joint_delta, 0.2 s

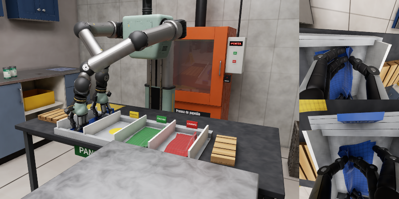R joints 92 -1 -128 86 -60 2 75, 484 -29 32, 3 -15 -99, -22 96 -15, 0, tips 0 -10 144, 23 66 146, 0 6 144, -23 18 147. L joints 82 -1 -126 43 -42 26 -113, 667 1 28, 5 -28 -96, 14 -95 28, 0, tips 0 8 144, 23 -18 147, 0 -9 144, -23 -18 147. Torso joints 815. Base. Camera 1359 950 460, -79 -56 -25, -58 81 1

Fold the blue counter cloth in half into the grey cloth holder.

R496495505491494504512500t500513493i500499500m500483491r500500500 Lt500487493i500500500m500518491r500499500 B500500500
